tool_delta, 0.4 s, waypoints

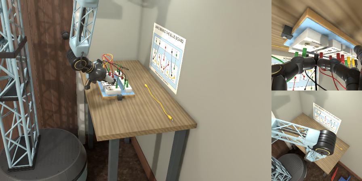R -109 533 1165, 47 64 61, -81 3 59, 3, tips 0 -15 158, 30 95 176, 0 11 160, -30 99 175. Camera 616, 4 44 90, 100 -8 0

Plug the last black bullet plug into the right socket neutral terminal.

R503500506500502501497t500515490m500476484r500500500
